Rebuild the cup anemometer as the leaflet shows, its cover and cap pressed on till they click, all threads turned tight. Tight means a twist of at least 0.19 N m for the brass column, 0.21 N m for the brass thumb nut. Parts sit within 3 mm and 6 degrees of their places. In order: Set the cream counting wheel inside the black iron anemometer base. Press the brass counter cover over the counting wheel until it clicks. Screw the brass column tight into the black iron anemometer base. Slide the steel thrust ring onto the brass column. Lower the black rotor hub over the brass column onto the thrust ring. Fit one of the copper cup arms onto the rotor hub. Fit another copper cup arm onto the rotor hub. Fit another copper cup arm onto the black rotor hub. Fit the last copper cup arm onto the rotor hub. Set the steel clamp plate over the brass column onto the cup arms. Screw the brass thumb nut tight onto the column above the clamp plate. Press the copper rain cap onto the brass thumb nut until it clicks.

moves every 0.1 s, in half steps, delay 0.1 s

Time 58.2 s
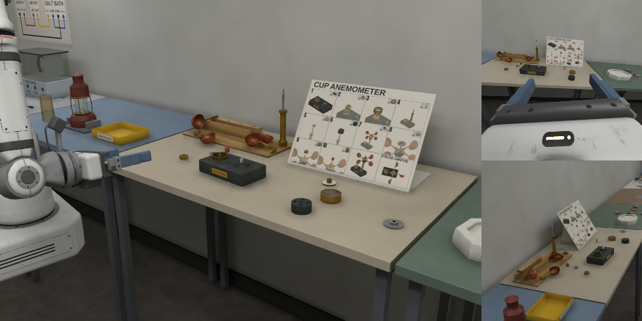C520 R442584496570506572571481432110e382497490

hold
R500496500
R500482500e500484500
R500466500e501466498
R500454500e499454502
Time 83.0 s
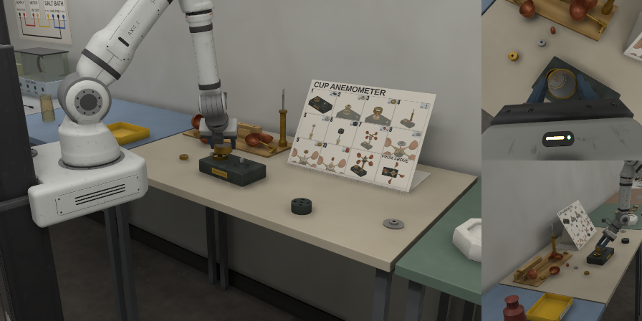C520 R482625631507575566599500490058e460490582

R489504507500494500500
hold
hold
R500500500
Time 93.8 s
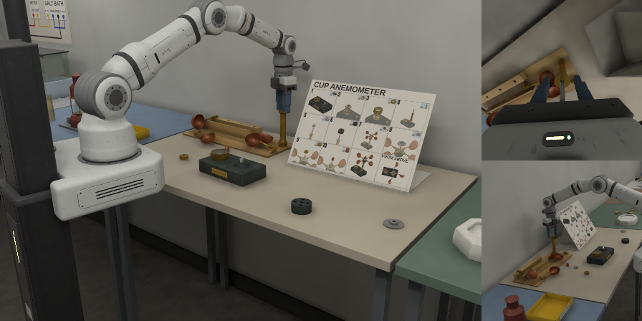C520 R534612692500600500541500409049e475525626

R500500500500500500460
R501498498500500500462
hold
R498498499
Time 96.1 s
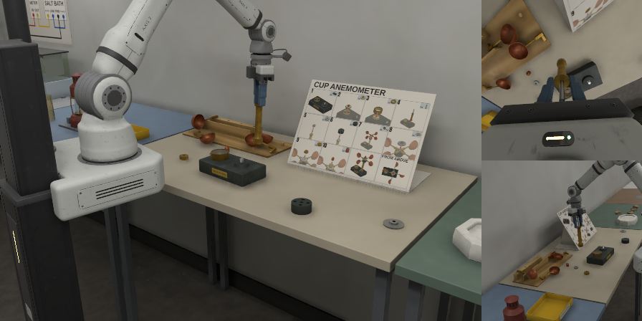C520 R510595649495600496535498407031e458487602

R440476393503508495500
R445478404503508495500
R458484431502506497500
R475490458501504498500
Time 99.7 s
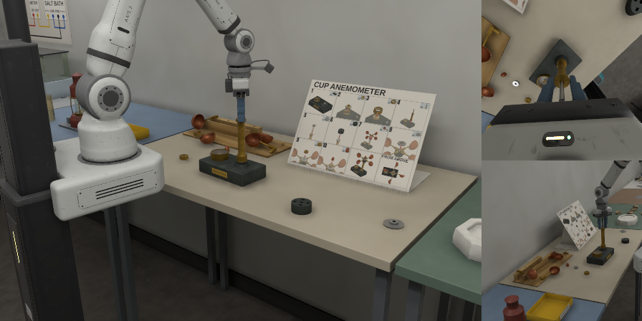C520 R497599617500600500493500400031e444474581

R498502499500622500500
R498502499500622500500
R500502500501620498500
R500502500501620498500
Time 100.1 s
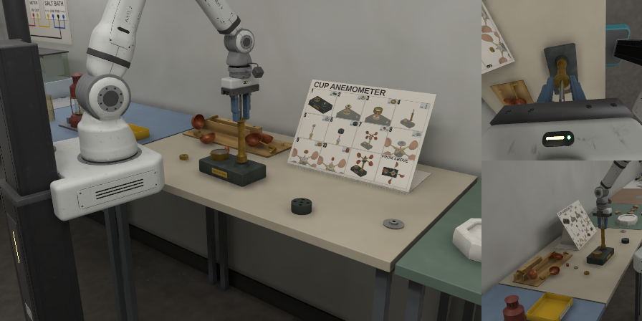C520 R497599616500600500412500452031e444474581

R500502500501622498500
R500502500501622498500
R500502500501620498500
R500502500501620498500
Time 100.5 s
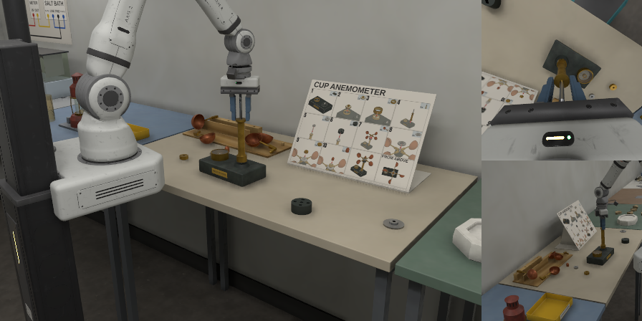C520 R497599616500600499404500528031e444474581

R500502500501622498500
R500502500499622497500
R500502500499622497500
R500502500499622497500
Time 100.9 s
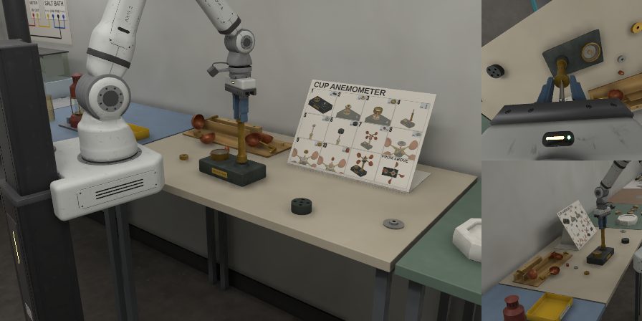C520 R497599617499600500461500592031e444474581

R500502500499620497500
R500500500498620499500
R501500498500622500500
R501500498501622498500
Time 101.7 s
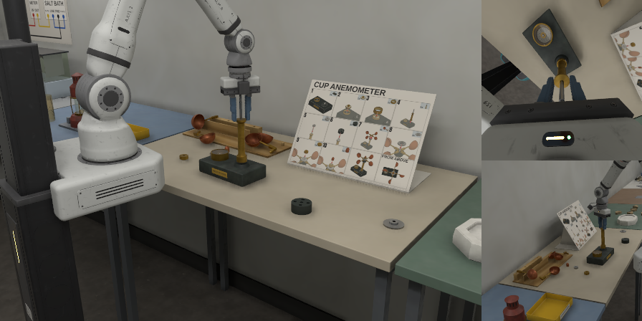C520 R497600617500600500600500508031e444474582

R501500498501622498500
R501500498501612498500
R498500499498572499500
R498500499
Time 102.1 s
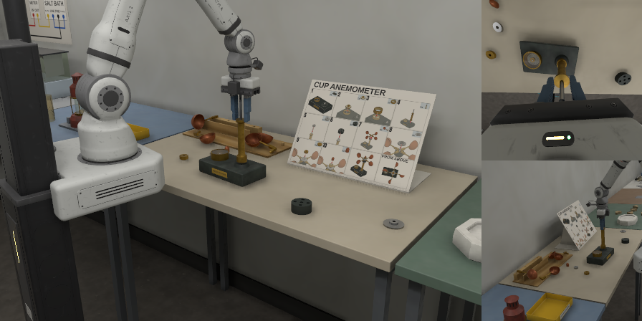C520 R497600617500600500573500432031e444474581

hold
hold
hold
R498500499500500500511
hold
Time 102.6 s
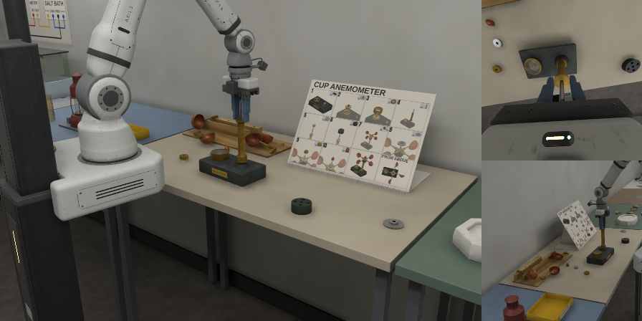C520 R497600617500600500569500428031e444474581

hold
hold
R500498500498492499500
R502498501498454499500
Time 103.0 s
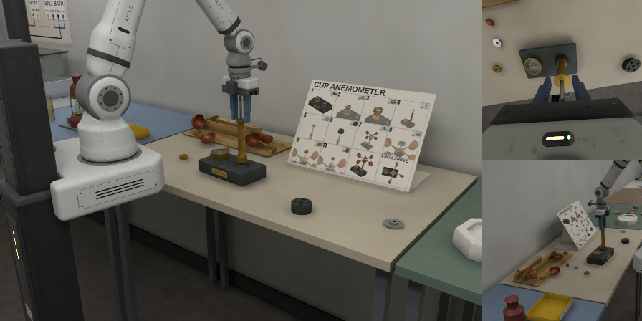C520 R497600617500600500570500428042e444474581

R502496501500412500500
R501496498500392500500
R501498498500388500500
R500500500499388502500
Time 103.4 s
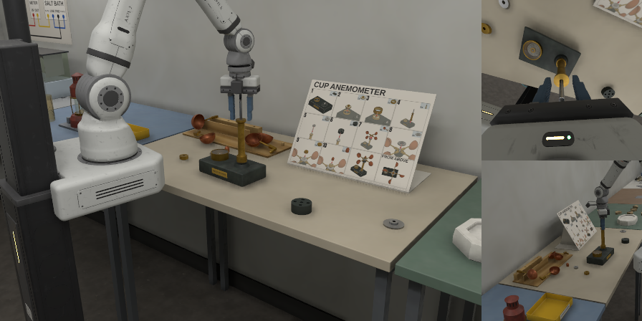C520 R497599617501600500599499483042e444473581

R500500500499388502500
R500500500499388502500
R498500499500388500500
R500500500500386500500
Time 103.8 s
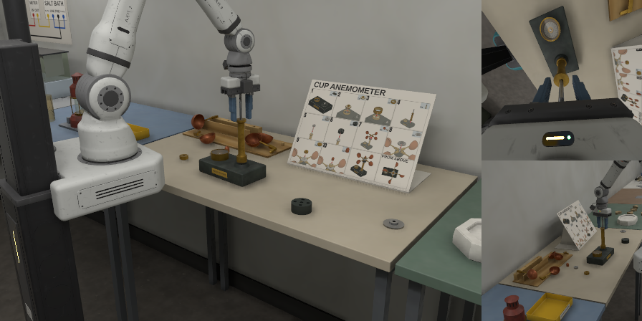C520 R497599617500600500579500561042e444474581

R500500500499386502500
R500500500499388502500
R500500500500388500500
R500498500500388500500
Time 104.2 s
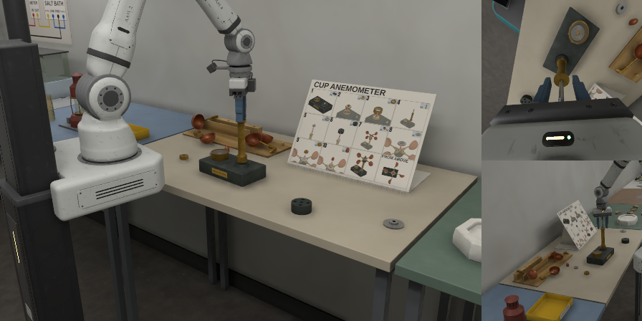C520 R497599617500600500508500600042e444474581

R500498500499388502500
R500500500499388502500
R500502500500388500500
R498500499500388500500
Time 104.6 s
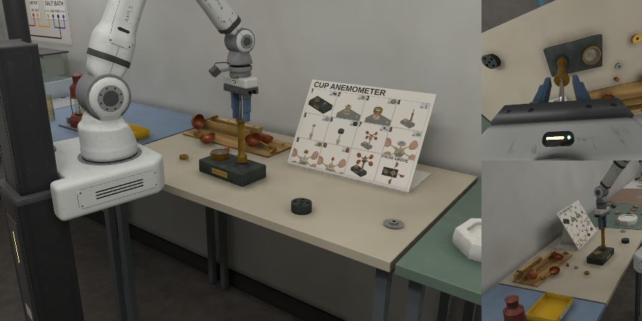C520 R497599617500600500432500573042e444474581

R498498499500388500500
R500500500500386500500
R500500500500386500500
R500500500497388501500
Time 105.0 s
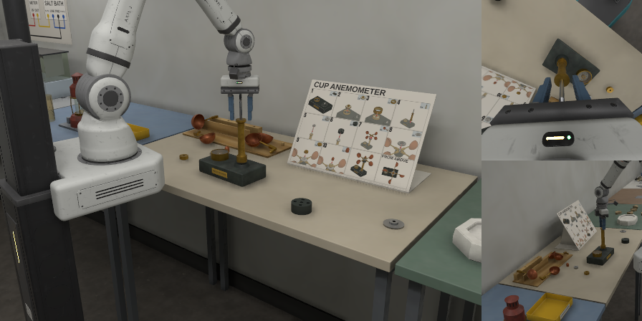C520 R497599617500600500400500498042e444473581

R500500500498388499500
R500500500500388500500
R500498500499388502500
R500498500499388502500
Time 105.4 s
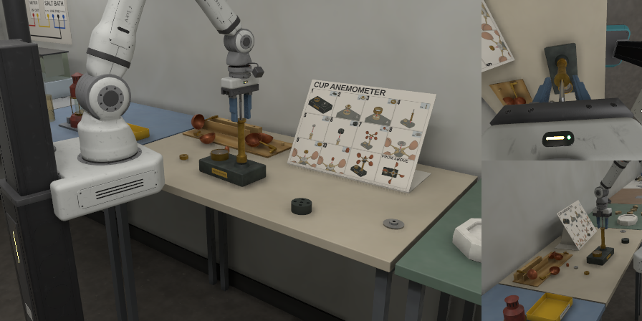C520 R497599617500600500433500425042e444473581

R500500500500388500500
R500502500500388500500
R501502498500394500500
R500502500500432500500
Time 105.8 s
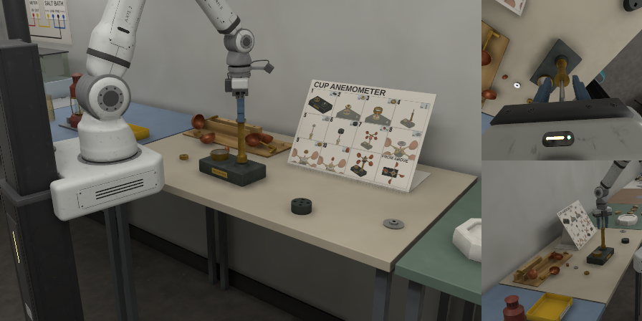C520 R497599617500600500519500402042e444474581

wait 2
R500500500500500500500
hold
R500500500500500500460
R500498500500500500460
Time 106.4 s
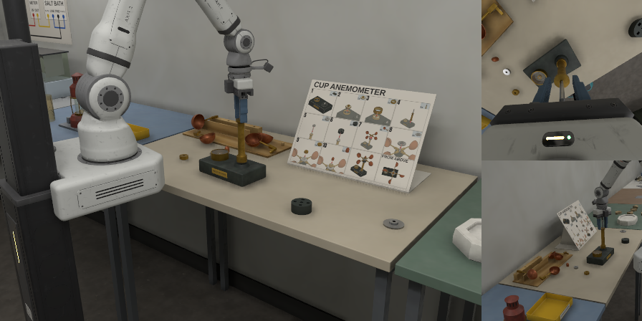C520 R497600617500600500530500404042e444474582

R500498500500500500460
hold
R500500500500500500467
hold
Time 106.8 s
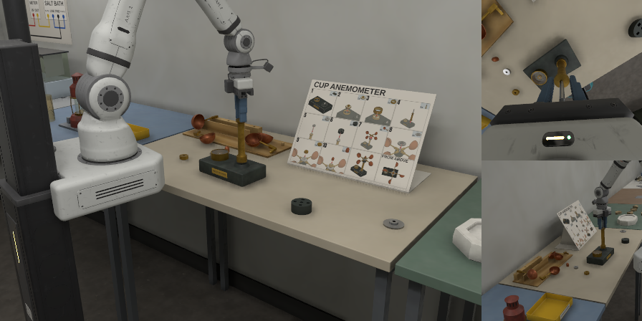C520 R497599617500600500530500404031e444474581

R500500500500508500500
R500500500500546500500
R500500500500588500500
R500500500500608500500
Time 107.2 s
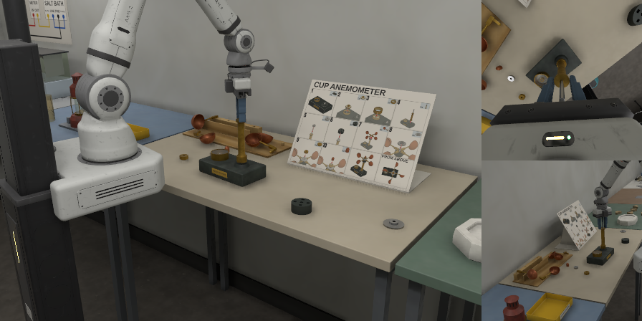C520 R497599617500600500507500400031e444474581

R500500500501612498500
R500500500501614498500
R500500500501612498500
R500500500501612498500
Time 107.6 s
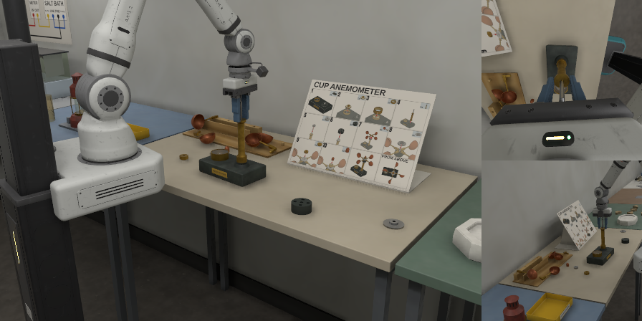C520 R497599616500600499431499427031e444474582

R502500501501612498500
R502500501501614498500
R502500501502614497500
R502500501502612497500
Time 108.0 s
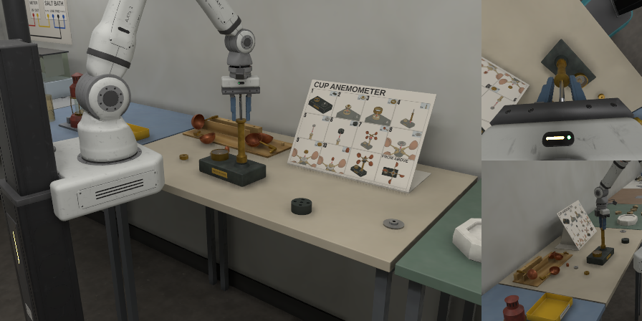C520 R497600616499600499401499512031e444474582

R502500501502612497500
R502500501499612497500
R502500501499614497500
R502500501499614497500
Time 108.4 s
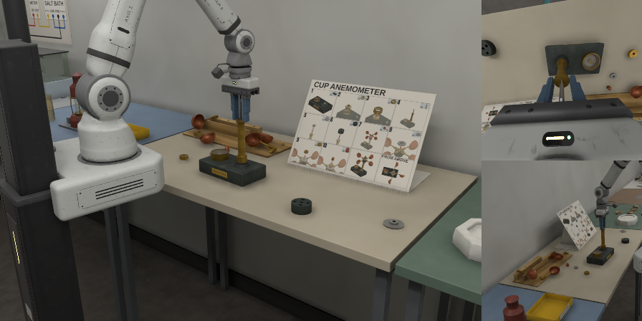C520 R497600617500600500442500581031e444474581

R502500501499612497500
R502500501498612499500
R503500499500612500500
R503500499500612500500
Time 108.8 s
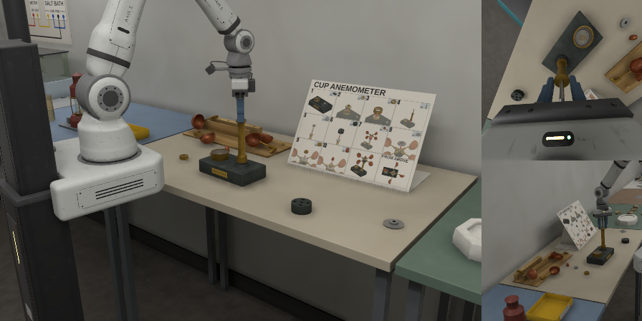C520 R497600617500600500510500599031e444474581

R503500499499612497500
R503500499499614497500
R503500499501614498500
R503500499501612498500
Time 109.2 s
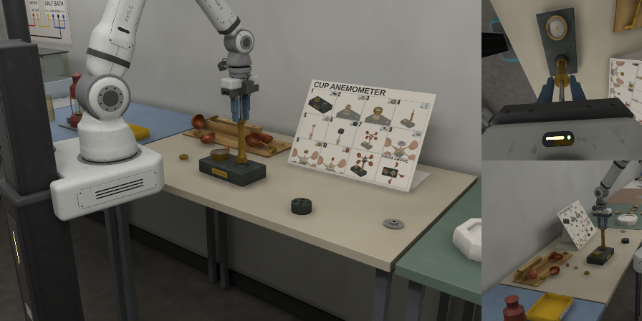C520 R497600617500600500581500559031e444474582

R503500499501612498500
R501500498501612498500
R501500498499612497500
R501500498499614497500
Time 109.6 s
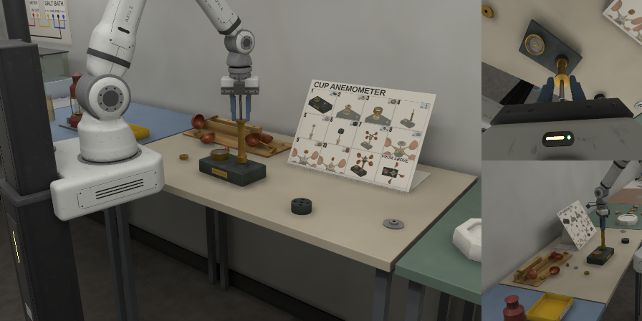C520 R497600617500600500598500481031e444474582

R501500498499606497500
R501500498499566497500
R501500498498524499500
hold
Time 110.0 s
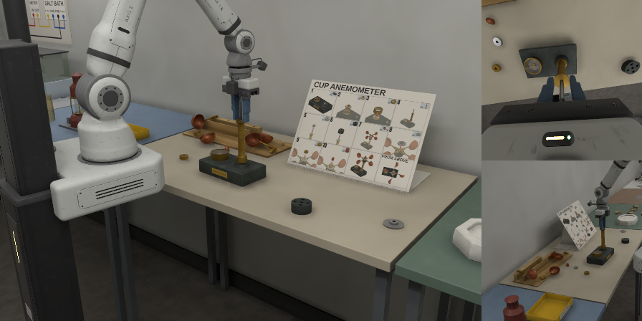C520 R497600617500600500570500429031e444474581

hold
R500500500498500499511
hold
hold
hold
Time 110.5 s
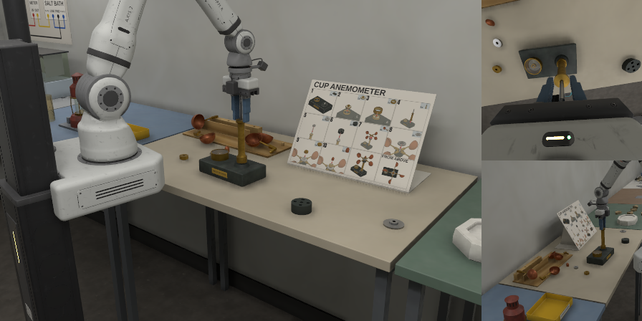C520 R497600617500600500569500428037e444474582

hold
hold
R500498500500476500500
R500498500500432500500
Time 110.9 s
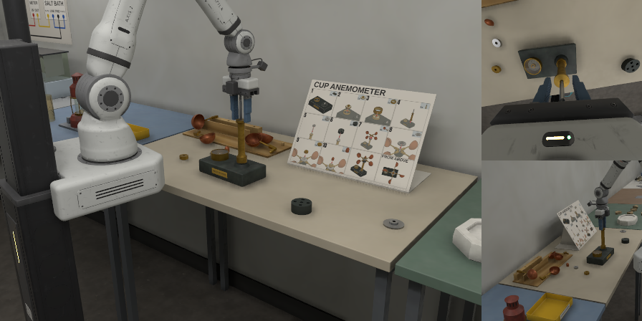C520 R497600617500600500574500433042e444474582

R501498498500400500500
R498498499500388500500
R500498500499388502500
R500500500499388502500
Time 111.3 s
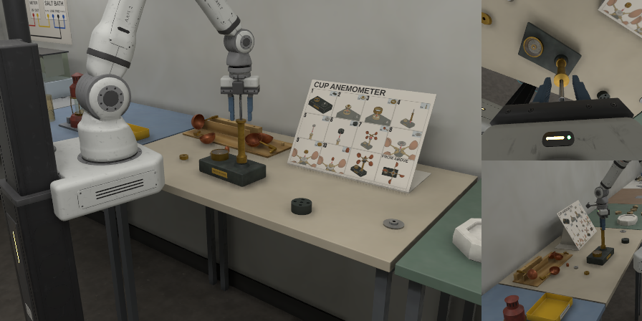C520 R497599617500600500600500504042e444474581

R500500500499388502500
R500500500500386500500
R500498500500386500500
R498500499499388502500
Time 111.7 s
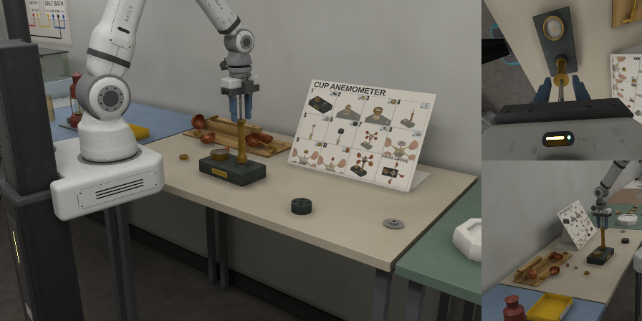C520 R497599617501600500572500570042e444474581

R500500500499388502500
R500500500500388500500
R500500500500388500500
R500500500499388502500
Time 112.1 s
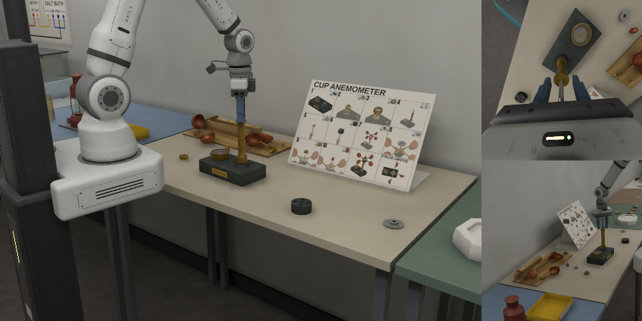C520 R497599617501600500487500599042e444474581

R500500500499388502500
R500500500500388500500
R498498499500388500500
R500498500500386500500
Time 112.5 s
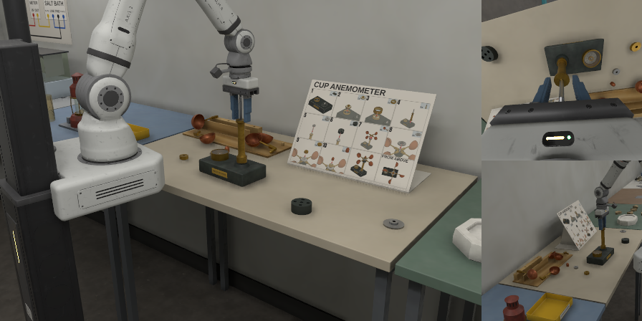C520 R497600617500600500425500566042e444474581

R500500500499386502500
R500500500499388502500
R500500500500388500500
R500500500500388500500
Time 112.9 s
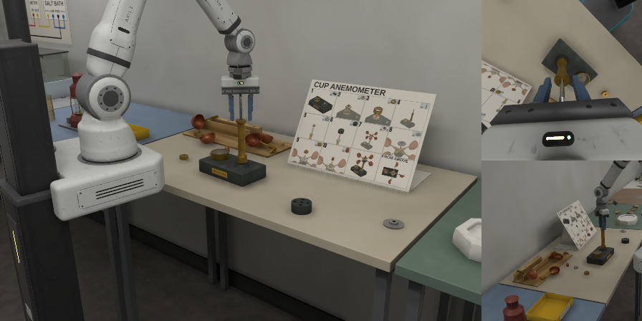C520 R497599617500600500401500488042e444474582

R501500498500388500500
R500500500500388500500
R500500500500388500500
R498498499500388500500
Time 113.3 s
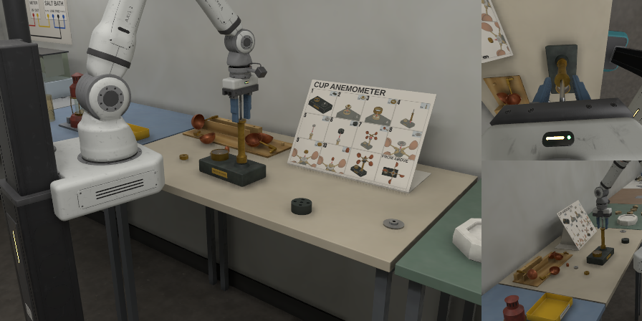C520 R497600617500600500442500419042e444474581

R500500500500388500500
R500502500500386500500
R500502500500412500500
R500502500500456500500
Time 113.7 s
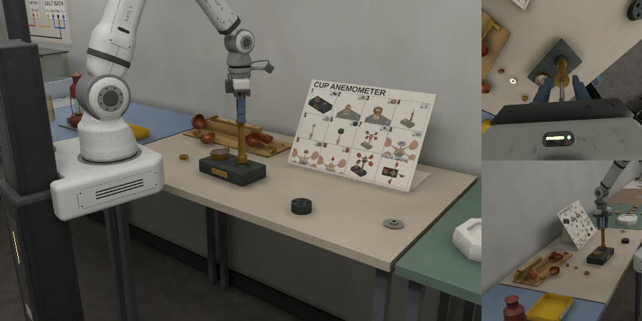C520 R497600617500600500519500402042e444474581

hold
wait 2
R500498500500500500460
R500498500500500500460
R500500500500500500460
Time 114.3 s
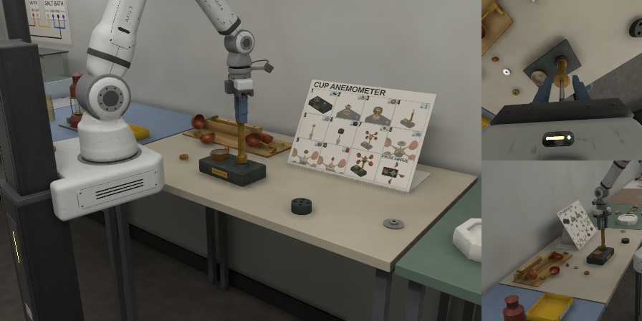C520 R497600617500600500530500405042e444474582

R500500500500502500460
hold
hold
R500500500500524500500
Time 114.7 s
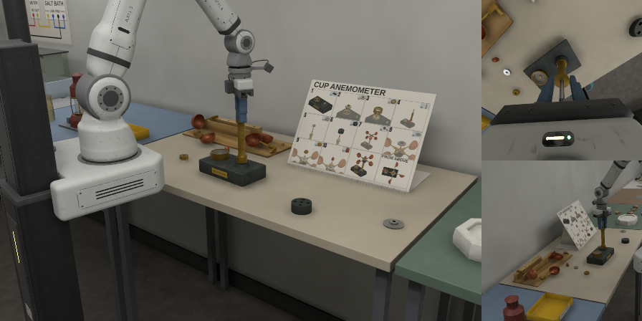C520 R497600617500600500529500404031e444474582

R500500500500568500500
R500500500500600500500
R500500500500610500500
R500500500500612500500
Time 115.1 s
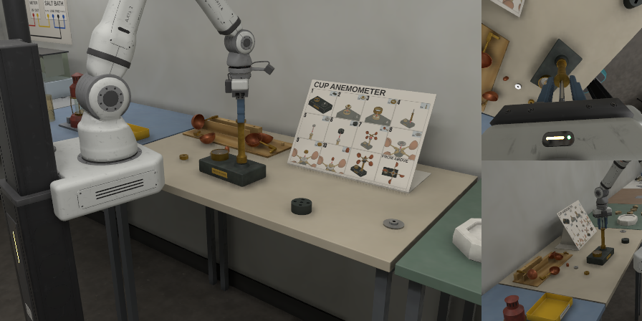C520 R497600617500600500477500403031e444474582

R500500500501614498500
R500500500501614498500
R499500502501612498500
R499500502501612498500
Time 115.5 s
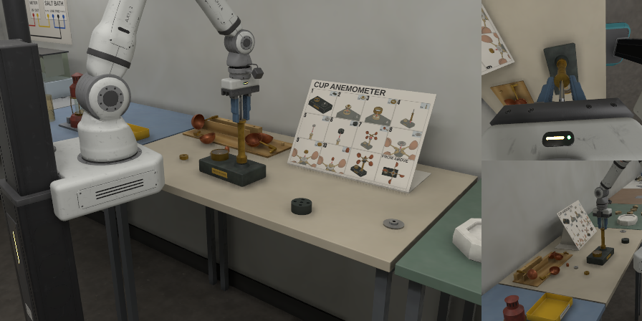C520 R497600616500600500412500452031e444474582

R501500503501612498500
R502500501501612498500
R502500501501614498500
R502500501501614498500
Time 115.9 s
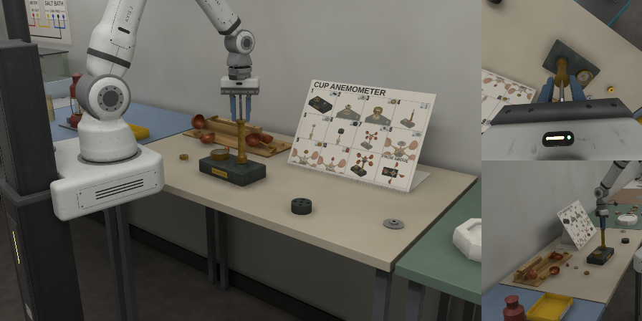C520 R497600616500600499402500522031e445474582

R502500501501612498500
R502500501499612497500
R502500501499612497500
R502500501499612497500
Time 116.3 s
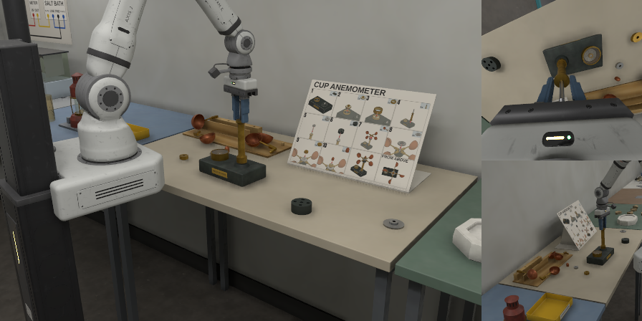C520 R497600617499600500460500591031e445474582

R503500499499614497500
R503500499499614497500
R503500499499612497500
R503500499501612498500
